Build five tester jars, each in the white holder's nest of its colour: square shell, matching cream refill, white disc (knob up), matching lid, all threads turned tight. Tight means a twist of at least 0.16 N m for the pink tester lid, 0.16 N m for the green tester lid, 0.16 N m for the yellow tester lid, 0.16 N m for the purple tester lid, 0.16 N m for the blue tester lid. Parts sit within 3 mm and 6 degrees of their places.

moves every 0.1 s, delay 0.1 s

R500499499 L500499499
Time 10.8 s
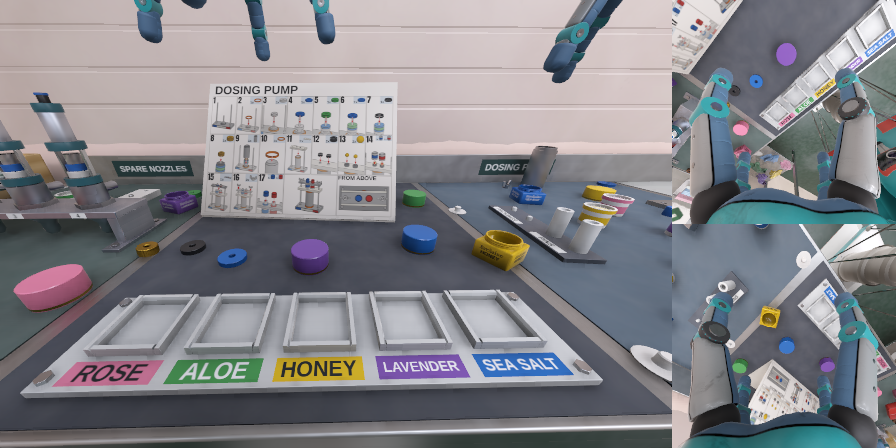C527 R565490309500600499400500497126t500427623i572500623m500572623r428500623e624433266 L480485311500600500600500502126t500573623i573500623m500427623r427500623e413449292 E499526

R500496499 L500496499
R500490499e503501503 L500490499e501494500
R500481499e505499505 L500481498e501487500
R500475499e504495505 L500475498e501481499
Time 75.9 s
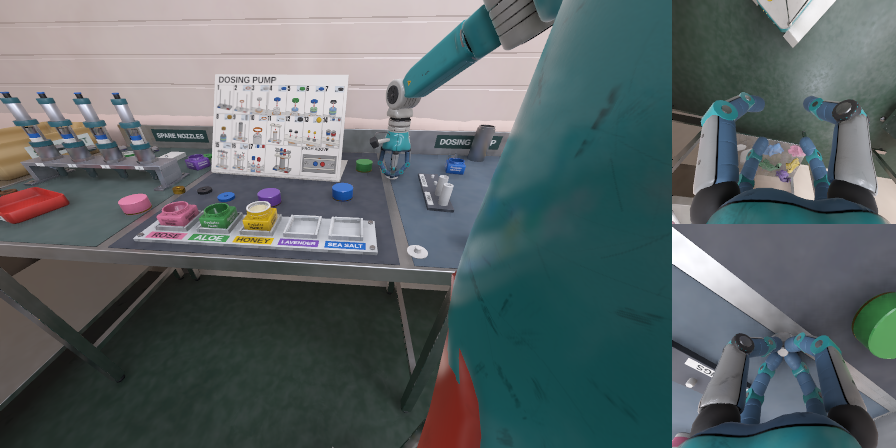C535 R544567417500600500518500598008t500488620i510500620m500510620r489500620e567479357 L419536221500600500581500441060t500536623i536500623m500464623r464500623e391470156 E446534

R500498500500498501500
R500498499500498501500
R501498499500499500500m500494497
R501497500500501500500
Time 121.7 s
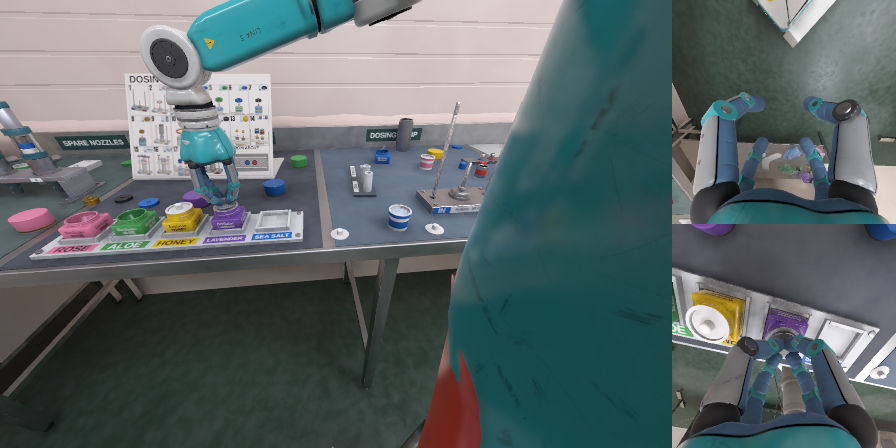C535 R447552347500600500593500462007t500491622i509500623m500511623r489500623e515475352 L418535221500600500581500441060t500536623i536500623m500464623r464500623e391470156 E446534

Ri490502494r515502491
Ri490502495r515502492
Ri490502495r515502492
Rt500505497i491502495m501487492r513502492
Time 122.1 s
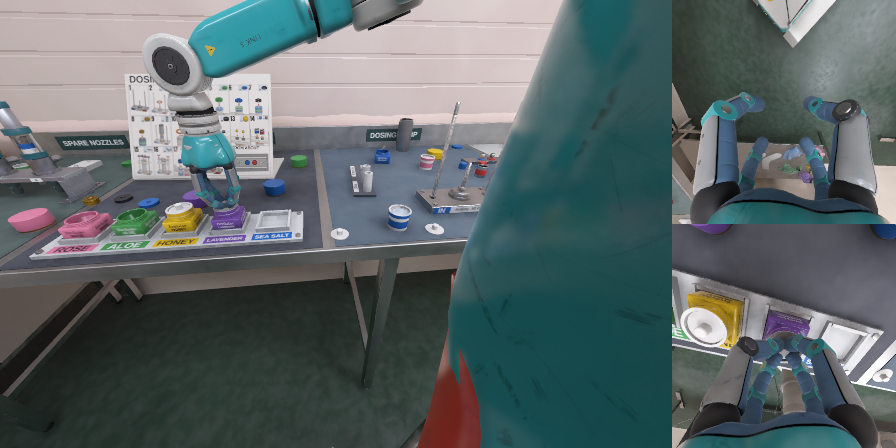C535 R447553347500600500593500462007t500491622i509500623m500511623r489500623e515476352 L418535221500600500581500441060t500536623i536500623m500464623r464500623e391470156 E446534

Rt500502499i496501498m500494497r506501497
R501499499500499500500t500499500i501500500m500501500r499500500
Rt500498500i502500500m500502500r499500500
R501499500500498500500t500497500i503500500m500503500r498500500
R501495500500500500500t500496500i504500500m500503500r497500500
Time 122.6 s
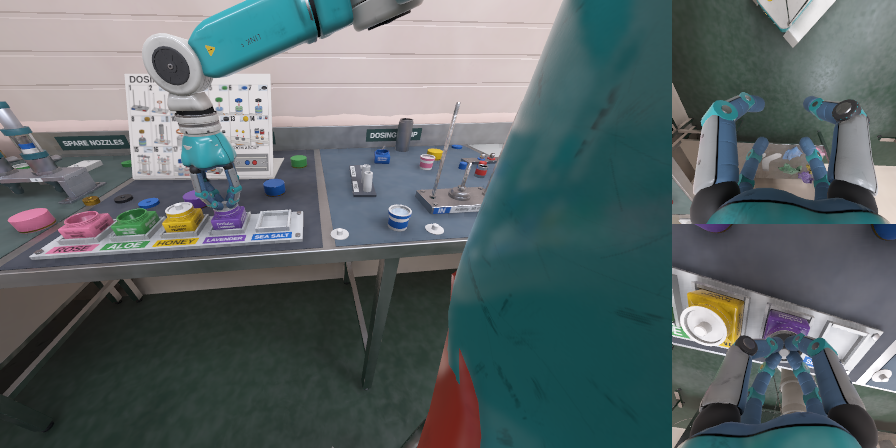C535 R447553347500600500593500464012t500489622i511500623m500514623r487500623e515476352 L418535221500600500581500441060t500536623i536500623m500464623r464500623e391470156 E446534

R501490500500502500500t500490501i511500500m500509500r490500500
R500480499t500489501i512500500m500511500r489500500
R500470499t500491501i510500500m500508500
R501464499
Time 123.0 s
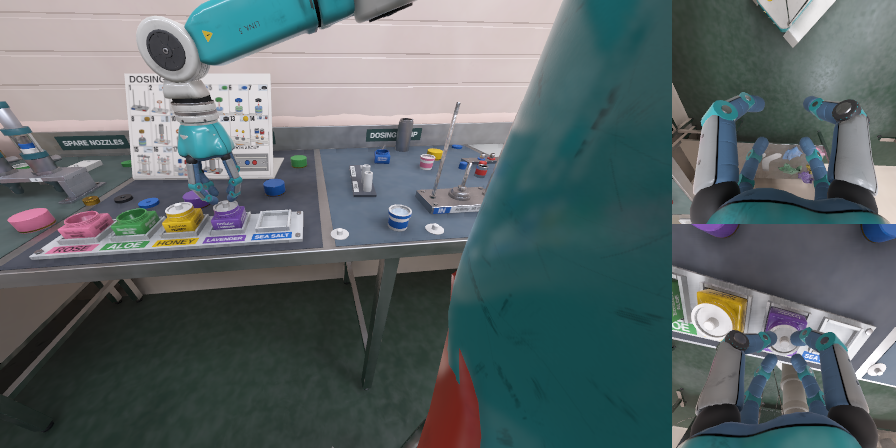C535 R447546347500600500593500462032t500478623i522500623m500523623r477500623e516472353 L418535221500600500581500441060t500536623i536500623m500464623r464500623e391470156 E446534

R501463499
R501474500t500499500
R501488500
hold
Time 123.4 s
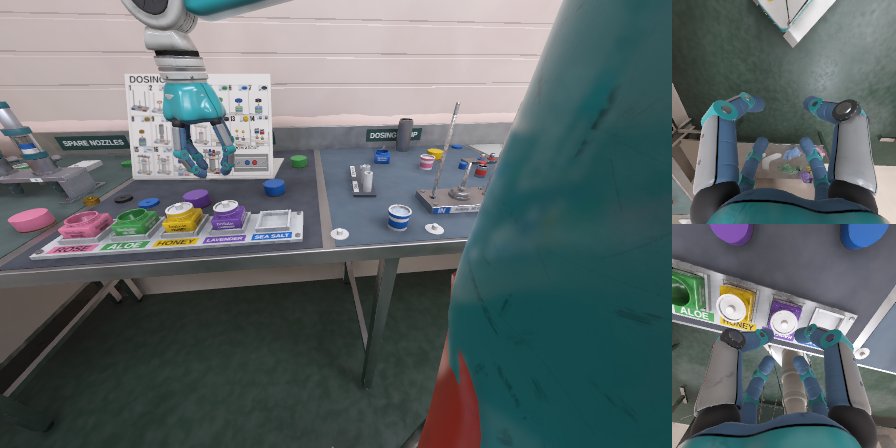C535 R447536347500600500593500462035t500476623i524500623m500525623r475500623e518466353 L418535221500600500581500441060t500536623i536500623m500464623r464500623e391470156 E446534

hold
R500499499
B505500504
B513500509
B520500517
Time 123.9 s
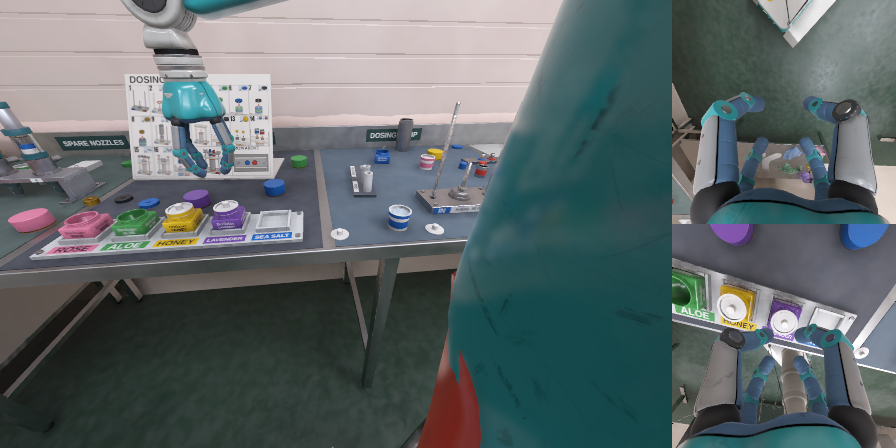C535 R447535347500600500593500462036t500476623i524500623m500525623r475500623e515467354 L418535221500600500581500441060t500536623i536500623m500464623r464500623e389470156 E446534

B527501523
R500498499 B535502528
B541503529
B548504531
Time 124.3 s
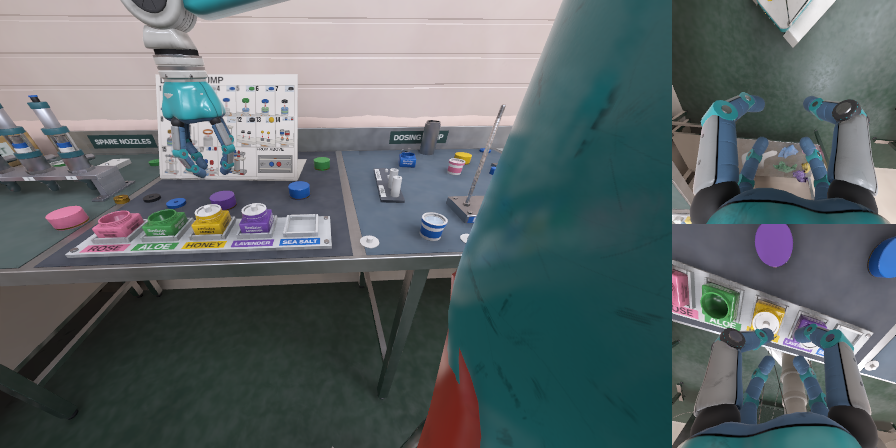C535 R447535347500600500593500462036t500476623i524500623m500525623r475500623e513467355 L418535221500600500581500442060t500536623i536500623m500464623r464500623e389470156 E446534

B553505534
L500499499 B559506536
B563507534
B567508533
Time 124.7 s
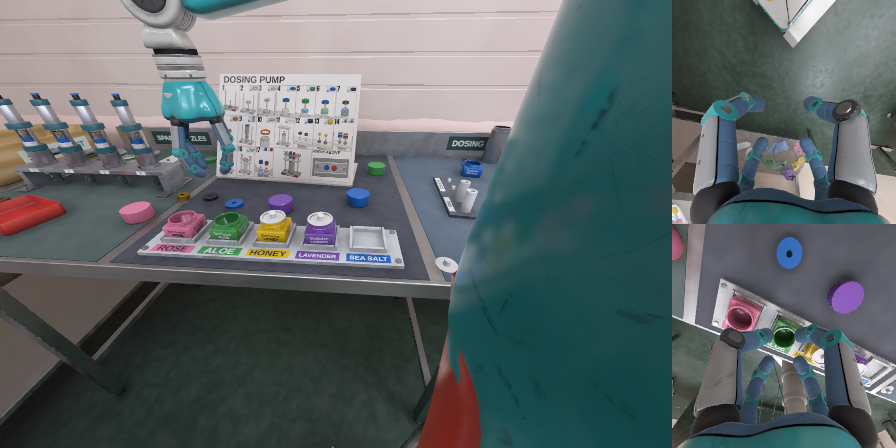C535 R447535347500600500593500462036t500476623i524500623m500525623r475500623e517467353 L418535221500600500581500441060t500536623i536500623m500464623r464500623e390470156 E446534

B568508533
B570509532
B572510532
B572510532
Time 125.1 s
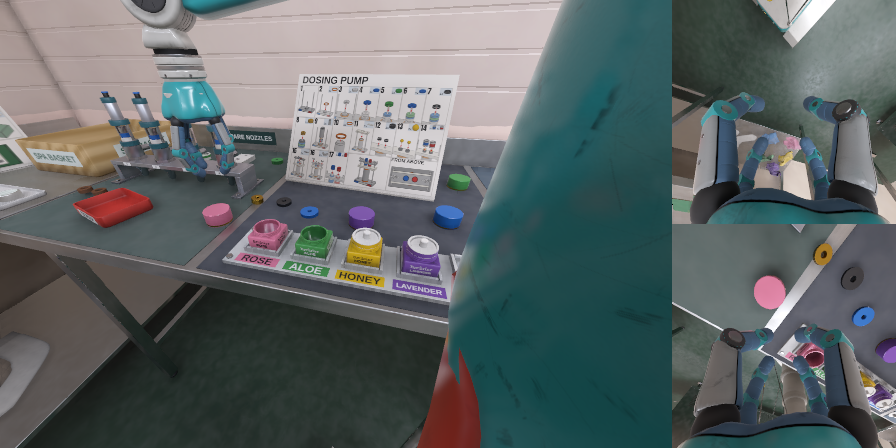C535 R447535347500600500593500462036t500476623i524500623m500525623r475500623e511467356 L419535221500600500581500441060t500536623i536500623m500464623r464500623e388470156 E446534

R499499499 B571511533
B569512530
B566513527
B562513525
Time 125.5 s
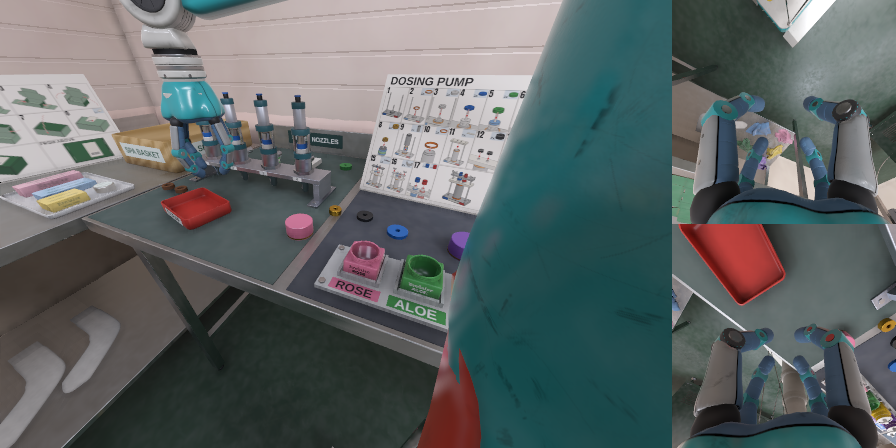C535 R446535347500600500593500462036t500476623i524500623m500525623r475500623e512466355 L419535221500600500581500441060t500536623i536500623m500464623r464500623e389470156 E446534

B558514522
B553515518
R503498500 L501498500 B548516514
B542516510
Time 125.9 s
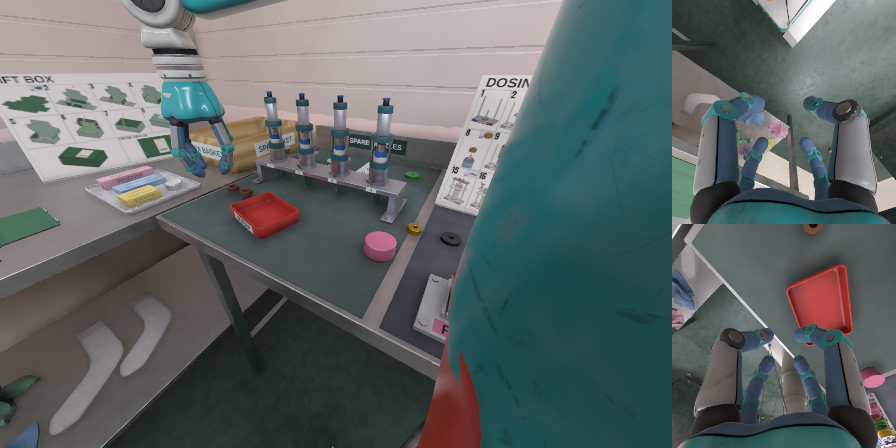C535 R447536347500600500593500462036t500476623i524500623m500525623r475500623e514466355 L419535221500600500581500441060t500536623i536500623m500464623r464500623e389470156 E446534

B534517504
B528518499
R501497498 L502498498 B520519494
R501498498 B513519489
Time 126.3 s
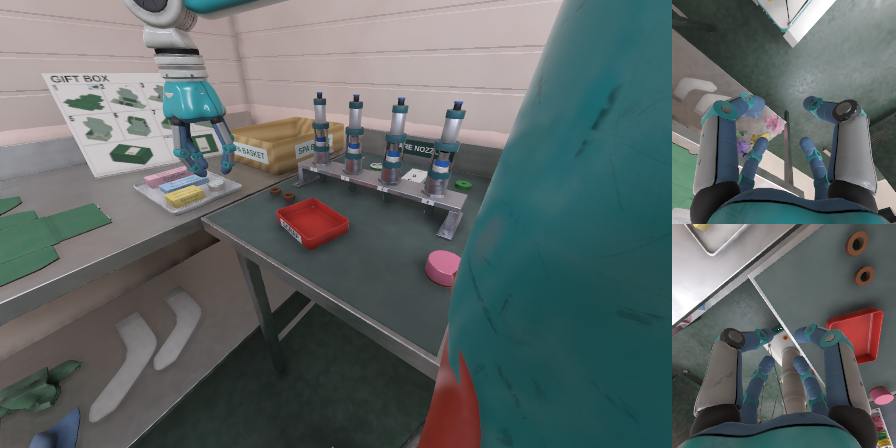C535 R447536347500600500593500462036t500476623i524500623m500525623r475500623e516466354 L419535221500600500581500441060t500536623i536500623m500464623r464500623e391470156 E446534

B506520482
hold
hold
hold
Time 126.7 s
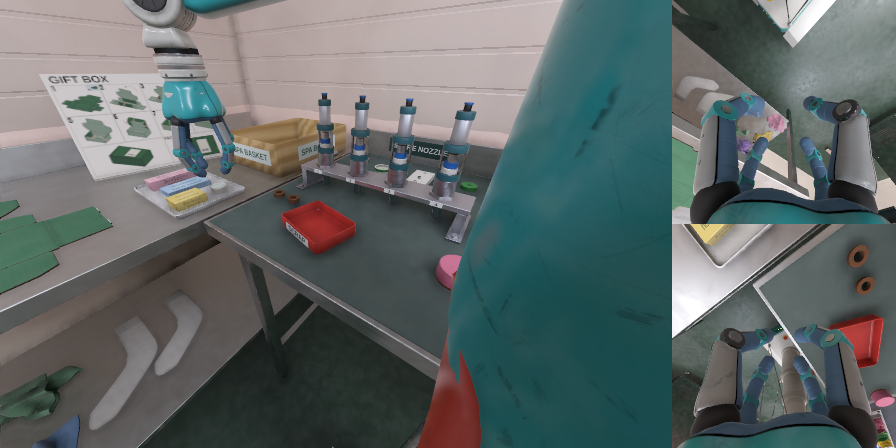C535 R447536347500600500593500462036t500476623i524500623m500525623r475500623e518466353 L419535221500600500581500441060t500536623i536500623m500464623r464500623e391470156 E446534

hold
hold
L501499500
L501499499
